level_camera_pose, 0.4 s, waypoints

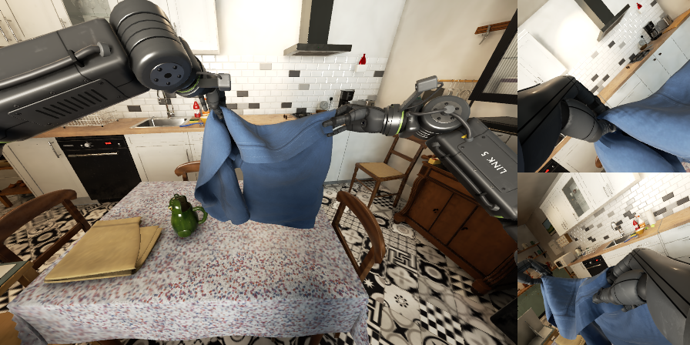R 156 91 404, -95 25 -19, -23 -14 96, 0, tips 12 36 105, 18 44 106, 2 43 107, -11 38 102, -23 40 91. L -90 73 427, 8 86 50, -13 51 -85, 0, tips 14 -33 104, 18 -43 106, 3 -40 106, -10 -38 103, -23 -40 92. Base. Head -3 29. Camera 563, 0 48 88, 100 0 0
R539523351405525481477486596000t500500500i500500500m500500500r500500500l500500500 L478518357508586550487551415000t500500500i500500500m500500500r500500500l500500500 B500500500 E500500

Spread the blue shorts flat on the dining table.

R539518352408535484476480595000t507544472i496474486m503485492r500500499 L476520356508588548487548413000t506463475i497524487m502513492l500499500 E500501
